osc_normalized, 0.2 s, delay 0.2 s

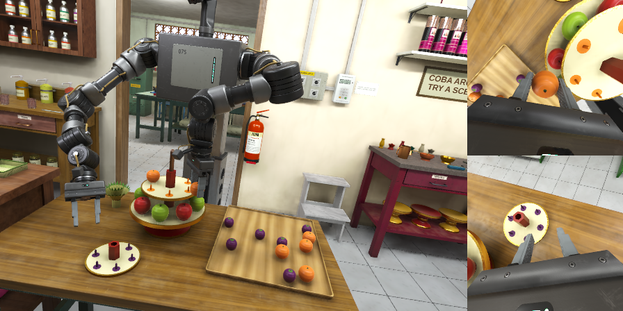R 607 -116 97, 48 46 -74, 69 -72 0, 47. L 442 167 202, 0 0 -100, -72 -69 0, 47. Base. Camera 1208 440 578, -94 -20 -29, -25 96 13

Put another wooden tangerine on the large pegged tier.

[0.000, 0.000, 0.000, 0.000, 0.000, 0.000, 0.15, 0.018, -0.274, 0.075, 0.000, 0.000, 0.000, 0.32, 0.000, 0.000, 0.000]
